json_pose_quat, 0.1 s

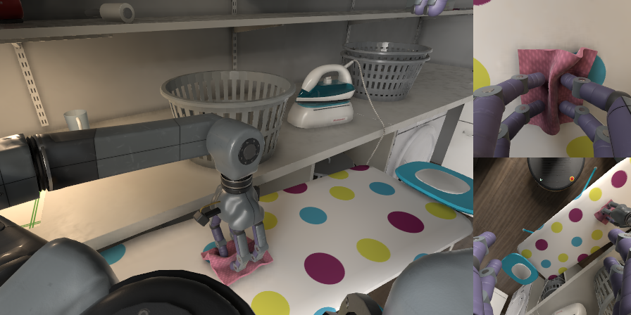R 449 -53 465, 0 0 -100, 0 100 0, 151, tips 22 -87 176, 22 87 176, -22 87 176, -22 -87 176. L 464 277 -20, 0 0 -100, 69 72 0, 20, tips 22 20 176, 22 -19 176, -22 -20 176, -22 20 176. Camera 15 187 464, 86 17 -47, 19 -98 -1
{"right": {"position": [0.449, -0.053, 0.465], "rotation": [0.000, 0.000, -1.000, 0.000], "gripper": 0.151, "thumb": [0.022, -0.087, 0.176], "index": [0.022, 0.087, 0.176], "middle": [-0.022, 0.087, 0.176], "ring": [-0.022, -0.087, 0.176]}, "left": {"position": [0.464, 0.277, -0.020], "rotation": [0.002, 0.374, 0.927, 0.000], "gripper": 0.020, "thumb": [0.022, 0.020, 0.176], "index": [0.022, -0.019, 0.176], "middle": [-0.022, -0.020, 0.176], "ring": [-0.022, 0.020, 0.176]}}

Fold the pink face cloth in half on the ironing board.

{"left": {"position": [0.464, 0.277, -0.022], "rotation": [0.001, 0.374, 0.927, 0.000], "gripper": 0.013, "thumb": [0.022, 0.016, 0.176], "index": [0.022, -0.016, 0.176], "middle": [-0.022, -0.016, 0.176], "ring": [-0.022, 0.016, 0.176]}}
